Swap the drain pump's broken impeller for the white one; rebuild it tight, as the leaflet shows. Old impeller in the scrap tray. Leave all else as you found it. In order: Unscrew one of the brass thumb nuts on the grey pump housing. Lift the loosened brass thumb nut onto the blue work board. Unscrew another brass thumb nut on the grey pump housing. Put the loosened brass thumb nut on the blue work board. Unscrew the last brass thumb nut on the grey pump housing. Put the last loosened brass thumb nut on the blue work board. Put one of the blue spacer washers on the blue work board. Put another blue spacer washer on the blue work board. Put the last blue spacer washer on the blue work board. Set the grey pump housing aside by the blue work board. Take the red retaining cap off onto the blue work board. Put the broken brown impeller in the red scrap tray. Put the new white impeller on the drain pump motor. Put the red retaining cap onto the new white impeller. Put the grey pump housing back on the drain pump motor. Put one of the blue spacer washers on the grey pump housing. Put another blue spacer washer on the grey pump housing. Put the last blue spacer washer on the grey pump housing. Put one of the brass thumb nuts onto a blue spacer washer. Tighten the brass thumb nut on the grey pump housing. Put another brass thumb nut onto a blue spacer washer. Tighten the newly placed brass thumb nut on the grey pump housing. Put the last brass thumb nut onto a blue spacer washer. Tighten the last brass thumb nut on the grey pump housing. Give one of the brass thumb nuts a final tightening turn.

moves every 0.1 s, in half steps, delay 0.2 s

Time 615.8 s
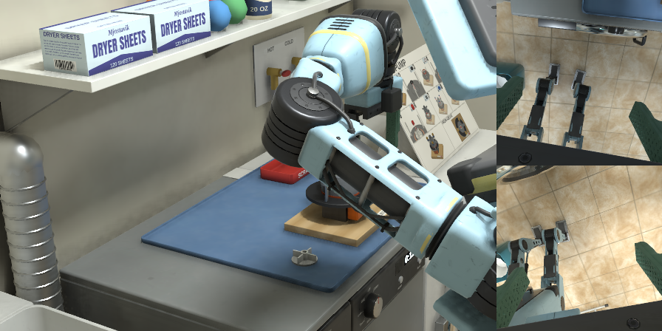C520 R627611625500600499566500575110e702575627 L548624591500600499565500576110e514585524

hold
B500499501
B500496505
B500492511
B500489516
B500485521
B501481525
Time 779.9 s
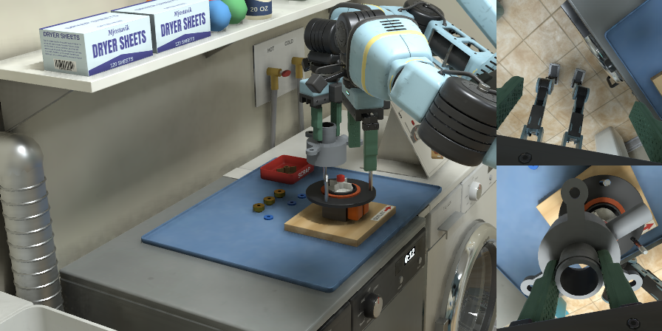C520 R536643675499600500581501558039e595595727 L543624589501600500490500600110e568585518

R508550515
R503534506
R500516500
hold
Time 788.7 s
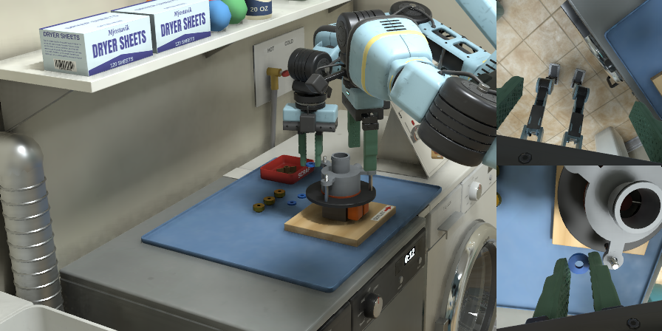C520 R527658674499600500597501477020e587593722 L543624589501600500490500600110e568585518

R511508491499528499500
hold
hold
hold
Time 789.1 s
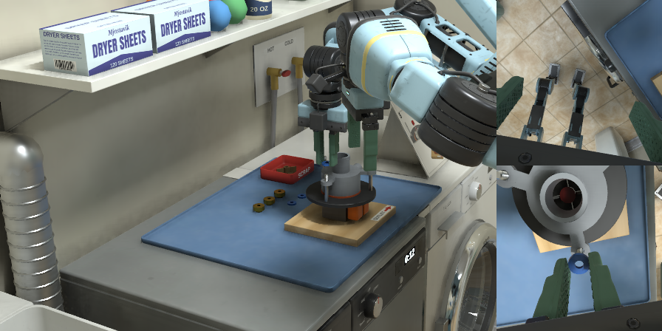C520 R535655667500600500584500445020e589591721 L543624589501600500490500600110e568585518

R501504499
R500510497
R499512499
R499512499
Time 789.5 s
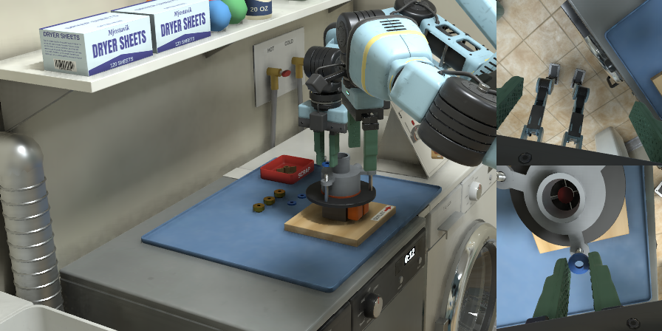C520 R535656667500600500582500443020e589591722 L543624589501600500490500600110e568585518

R499512499
R499512499
R499510499
R499510499
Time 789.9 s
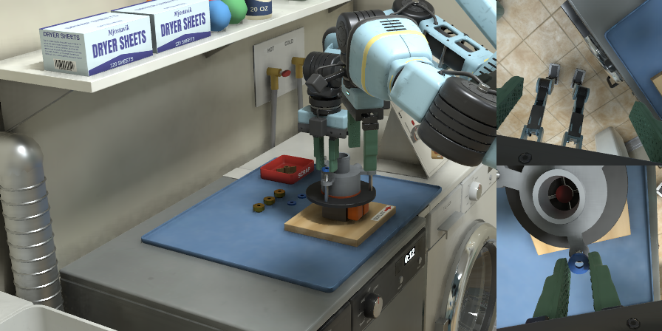C520 R535658667500600500582500443020e588592721 L543624589501600500490500600110e568585518

R500510500
R500510500
R500508500
R500510500
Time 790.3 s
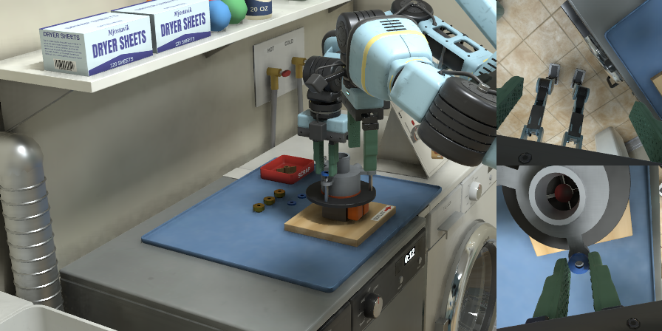C520 R535661666500600500583500444020e587592721 L543624589501600500490500600110e568585518

R500510500
R500510500
R500510500
R500510500
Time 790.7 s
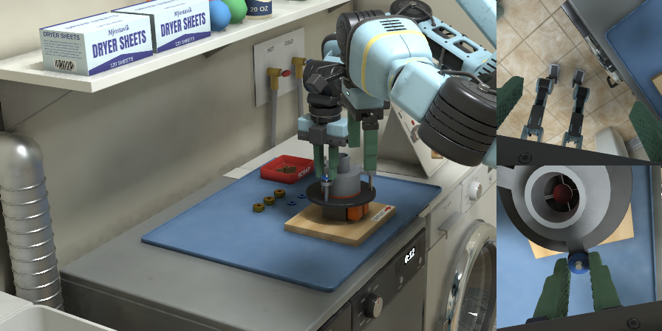C520 R535663666500600500583500444020e587593721 L543624589501600500490500600110e568585518

hold
hold
R500504500500500500514
hold
hold
